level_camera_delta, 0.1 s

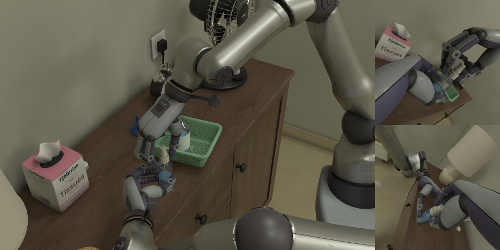R -73 726 772, 0 100 3, -79 2 -61, 35, tips 17 26 137, 25 77 138, 5 77 138, -11 31 88. L -73 784 772, 62 20 76, 77 5 -64, 31, tips 17 -25 137, 24 -73 138, 6 -74 138, -14 -72 134. Camera 933, -1 63 77, 100 2 0

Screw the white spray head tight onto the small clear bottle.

R501500499500470499500t500500500i500500500m500500500r500500499 L500500500500500500485t501468490i498518494m500511496r500505498
